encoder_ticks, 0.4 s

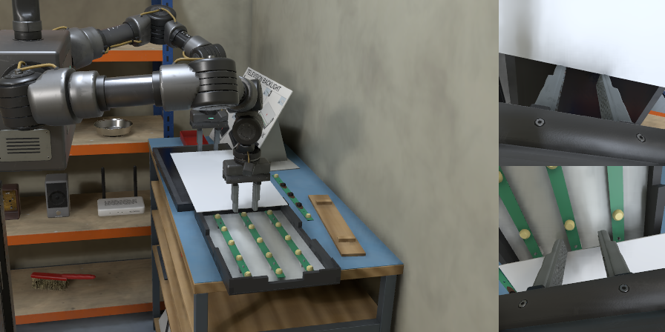R joints 98 14 -112 88 -69 9 69, 557 -121 893, 0 2 -100, -100 -8 0, 40. L joints 104 37 -117 103 -74 6 -111, 519 307 914, -1 7 -100, -100 -9 1, 40. Torso joints 721. Camera 262 -1584 1519, 19 93 -33, 98 -19 3
3167,2206,778,3044,1259,2154,2833,40,3237,2463,720,3215,1207,2121,788,40,721

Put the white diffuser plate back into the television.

3179,2321,752,3064,1268,2158,2739,40,3228,2322,715,3169,1266,2153,887,40,722
